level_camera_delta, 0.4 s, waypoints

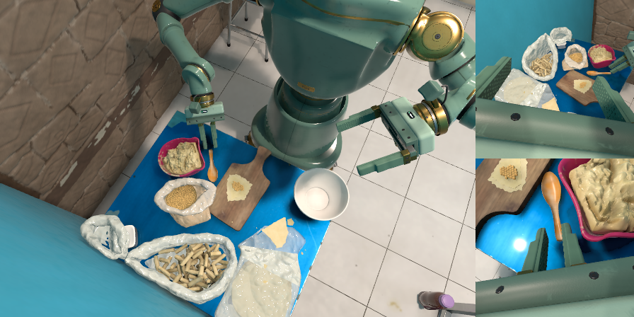R -109 864 402, 10 69 -72, -99 0 -14, 20. L 203 546 246, -91 33 -23, -9 39 92, 110. Camera 902, -3 93 38, 100 3 0

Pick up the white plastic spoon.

R498519482499501501500 L500500500
